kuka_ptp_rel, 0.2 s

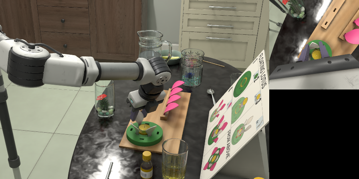R joints 27 88 -104 85 -65 78 83, 706 198 69, -37 22 -90, 51 86 0, 33. Torso joints 639. Camera 1177 -743 742, -40 78 -48, 89 46 0

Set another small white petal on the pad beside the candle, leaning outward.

PTP_REL {A1 -0.08, A2 -0.37, A3 -0.32, A4 -0.22, A5 -0.26, A6 -0.29, A7 -0.21}
GRIP(31.1)
